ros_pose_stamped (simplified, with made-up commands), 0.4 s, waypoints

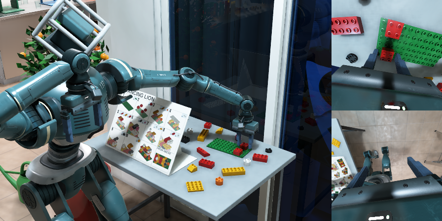R 279 -198 437, 0 0 -100, 1 -100 0, 110. L 426 659 26, 2 1 -100, -100 6 -2, 47. Base. Camera 1107 -982 988, -52 75 -41, 83 55 -3
right_pose: {position: {x: 0.2792, y: -0.1980, z: 0.4365}, orientation: {x: -1.000, y: -0.004, z: -0.002, w: 0.002}}
right_gripper: {position: 0.1100}
left_pose: {position: {x: 0.4257, y: 0.6586, z: 0.0261}, orientation: {x: -0.685, y: 0.729, z: -0.003, w: 0.009}}
left_gripper: {position: 0.0473}
base: {forward: 0.0000, left: 0.0000, turn_left: 0.000}

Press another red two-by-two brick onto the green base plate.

right_pose: {position: {x: 0.2792, y: -0.1979, z: 0.4362}, orientation: {x: -1.000, y: -0.004, z: -0.002, w: 0.002}}
left_pose: {position: {x: 0.4080, y: 0.6657, z: 0.0549}, orientation: {x: -0.737, y: 0.676, z: -0.002, w: 0.009}}
base: {forward: 0.0001, left: -0.0001, turn_left: 0.000}
